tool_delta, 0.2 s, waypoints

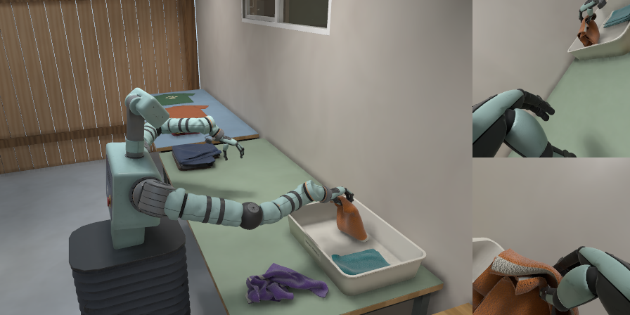R 414 782 1373, 51 84 19, 78 -55 29, 9, tips 12 34 103, 17 55 105, 3 56 105. L -30 717 1726, 14 99 0, -99 14 -3, 59, tips 13 -3 105, 18 -75 106, 4 -75 105. Base. Camera 939, -1 38 92, 100 3 0

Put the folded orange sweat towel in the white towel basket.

R500477504508500500491t504525486i500479492m501490496 L500500500500500500501t500500500i499500499m500500500 B500500500
